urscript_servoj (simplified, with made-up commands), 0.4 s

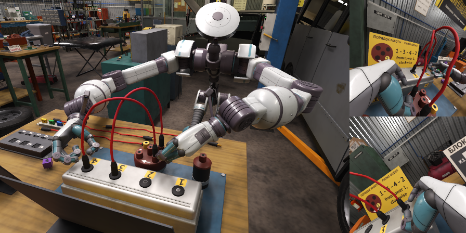R joints 109 45 -66 68 98 -24 49, 1063 -256 128, 34 86 -38, 93 -35 4, 14, tips 24 34 134, 26 83 135, 9 54 88. L joints 123 31 -81 73 103 -38 40, 966 -35 140, -11 -75 -66, -98 18 -3, 19, tips 25 -28 134, 26 -82 135, 9 -54 88. Torso joints 278. Base. Camera 1450 140 536, -85 -25 -47, -29 96 2
right: servoj([1.9064, 0.7843, -1.1543, 1.1812, 1.7166, -0.4258, 0.8592])
right: rq_move(224)
right: set_thumb([0.024, 0.034, 0.134])
right: set_index([0.026, 0.083, 0.135])
right: set_middle([0.009, 0.054, 0.088])
left: servoj([2.1425, 0.5439, -1.4166, 1.2772, 1.8039, -0.6686, 0.6922])
left: rq_move(214)
left: set_thumb([0.025, -0.028, 0.134])
left: set_index([0.026, -0.082, 0.135])
left: set_middle([0.009, -0.054, 0.088])
set_torso([0.278])
set_base([0.000, 0.000, 0.0000])

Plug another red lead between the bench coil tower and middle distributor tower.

right: servoj([2.0000, 0.9068, -1.2651, 1.3285, 1.5552, -0.5528, 0.8764])
right: rq_move(225)
right: set_index([0.025, 0.083, 0.135])
right: set_middle([0.009, 0.055, 0.092])
left: servoj([2.2477, 0.6037, -1.5153, 1.3893, 1.6587, -0.7545, 0.8355])
left: rq_move(225)
left: set_thumb([0.024, -0.034, 0.134])
left: set_middle([0.009, -0.055, 0.092])
set_torso([0.279])
